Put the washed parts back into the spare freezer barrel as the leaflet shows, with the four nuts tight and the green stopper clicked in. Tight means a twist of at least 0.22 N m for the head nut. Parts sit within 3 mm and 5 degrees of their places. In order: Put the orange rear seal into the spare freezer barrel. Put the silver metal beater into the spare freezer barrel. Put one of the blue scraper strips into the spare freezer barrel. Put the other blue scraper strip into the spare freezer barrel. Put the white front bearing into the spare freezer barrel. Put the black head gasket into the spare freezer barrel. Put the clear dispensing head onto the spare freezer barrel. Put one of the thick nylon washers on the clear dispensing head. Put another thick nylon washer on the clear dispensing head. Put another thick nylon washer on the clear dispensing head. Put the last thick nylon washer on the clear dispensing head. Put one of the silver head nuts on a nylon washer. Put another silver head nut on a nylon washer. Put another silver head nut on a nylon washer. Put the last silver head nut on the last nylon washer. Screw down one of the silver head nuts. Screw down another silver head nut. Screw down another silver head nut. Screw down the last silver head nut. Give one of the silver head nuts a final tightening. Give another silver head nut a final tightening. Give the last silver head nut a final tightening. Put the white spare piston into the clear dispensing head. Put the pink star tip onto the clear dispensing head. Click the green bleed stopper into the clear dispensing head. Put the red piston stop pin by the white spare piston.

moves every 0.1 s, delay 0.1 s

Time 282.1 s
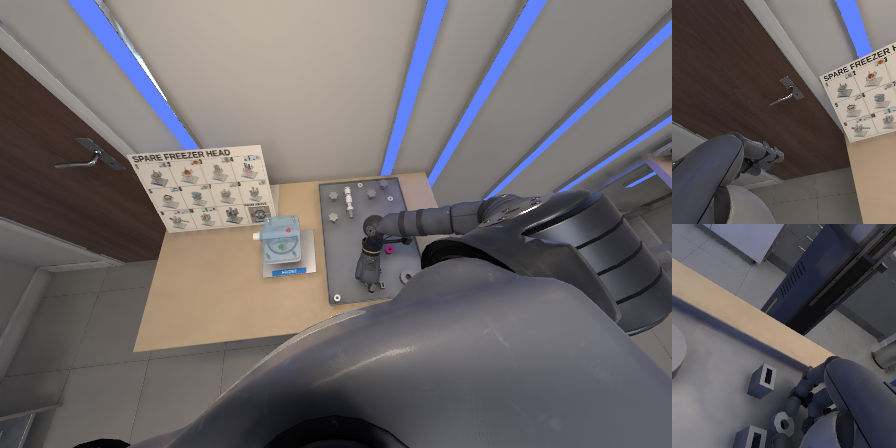C562 R530694301500600498489497401007t518531606i518562608m506544564r490541556l478541551e590600312 L359561261500600500549500413096t515512623i521394624m504394625r487393622l472396602e376569185 E471562

R499494500500501500500m500501499r500502499l500501500
R499486500500502500500t500503499i501496499m500501500r500501500e505491505
R496476501500504500500m500500501r500501501
R491468502500506500500t500502499m500500502l501500501
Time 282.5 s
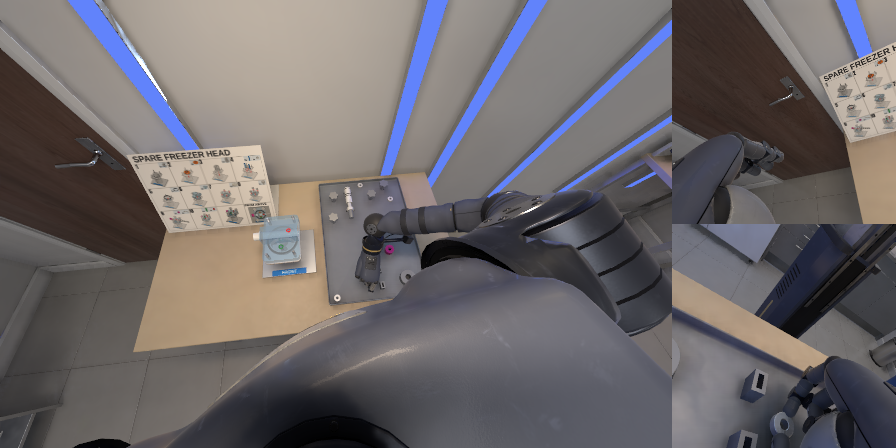C562 R529689301499600498485498401007t518531606i518562608m506545563r490542556l478542551e592597314 L359561261500600500549500413096t515512623i521394624m504394625r487393622l472396602e376569185 E471562

R482462503500508500500r500500502
R474459505500510500500m500500502l501499502
R467461506499510500500
R462465506499510500500i500497498
